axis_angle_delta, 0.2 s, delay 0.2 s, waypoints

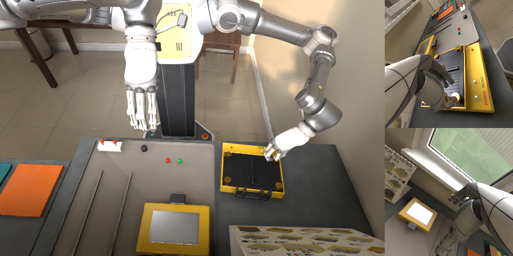R 561 38 443, 0 0 -100, 100 0 0, 104, tips 9 -10 133, 25 112 135, 7 113 135, -11 113 131. L 453 445 92, 0 0 -100, -37 93 0, 29, tips 15 -28 134, 25 -73 135, 7 -74 135, -11 -43 71. Base. Camera 949 150 836, -64 -3 -77, -4 100 0

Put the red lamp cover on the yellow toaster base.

right position: 0.0 0.0 0.0; rotation: 0.79 -0.61 0.07 0.1
left position: -0.1 -9.4 3.0; rotation: -0.23 0.14 0.96 0.3; gripper: 2.6; thumb: 0.0 -0.1 0.0; middle: 0.0 0.2 0.0; ring: 0.0 0.0 -0.1
base: 0.0 0.0 0.0
